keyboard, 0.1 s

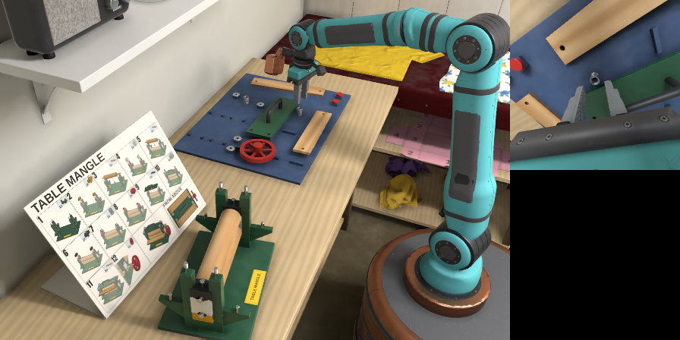R 165 856 1520, 0 100 0, -62 0 -78, 33. Base. Camera 934, 1 61 79, 100 -1 0

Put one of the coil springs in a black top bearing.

> f9
